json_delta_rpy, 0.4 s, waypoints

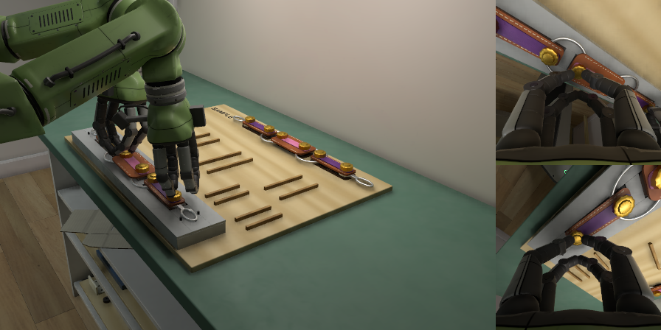R 321 -172 69, 10 -7 -99, 61 79 1, 9, tips 18 -13 145, 18 12 146, -18 4 145, -18 -5 145. L 297 30 71, -18 -10 -98, 49 -87 0, 9, tips 19 11 145, 18 -14 146, -18 -4 145, -18 5 145. Base. Camera -7 -791 442, 54 72 -43, 81 -59 2

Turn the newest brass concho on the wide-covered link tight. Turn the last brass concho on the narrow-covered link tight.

{"right": {"position": {"x": -2.9, "y": -4.2, "z": -2.3}, "rotation": {"roll": -0.3, "pitch": -0.2, "yaw": -13.2}, "grip": 0.00, "thumb": {"thumb_x": 0.2, "thumb_y": 29.9, "thumb_z": -19.0}, "index": {"index_x": 0.0, "index_y": -43.1, "index_z": -32.0}, "middle": {"middle_x": 0.0, "middle_y": -42.0, "middle_z": -36.0}, "ring": {"ring_x": 0.0, "ring_y": 42.0, "ring_z": -35.0}}, "left": {"position": {"x": -2.2, "y": 2.2, "z": -2.3}, "rotation": {"roll": -0.3, "pitch": 0.3, "yaw": -13.0}, "grip": 0.00, "thumb": {"thumb_x": -1.2, "thumb_y": -29.9, "thumb_z": -20.0}, "index": {"index_x": 0.0, "index_y": 43.1, "index_z": -32.0}, "middle": {"middle_x": 0.0, "middle_y": 42.0, "middle_z": -36.0}, "ring": {"ring_x": 0.0, "ring_y": -42.0, "ring_z": -35.0}}, "base": {"forward": -0.1, "left": 0.1, "turn_left": 0.0}}
